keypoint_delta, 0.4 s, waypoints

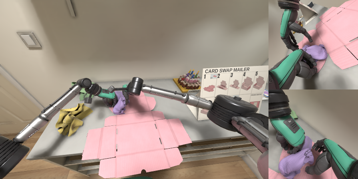R -50 424 401, -12 99 5, -23 -7 97, 68, tips 15 5 124, 21 88 126, 4 89 125, -13 89 122, -27 90 109. L -143 471 378, 0 100 1, -96 1 -29, 3, tips 14 -38 124, 21 -55 125, 4 -57 125, -13 -57 122, -27 -60 109. Base. Head -6 33. Camera 489, 1 66 75, 100 -1 0

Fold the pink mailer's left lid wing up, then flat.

R497536503501500499501501499t500500500i500500500m500500500r500500500l500501500 L500515500490500496506501500t501503501i500488503r500499500l500500500 B500500500 E501500
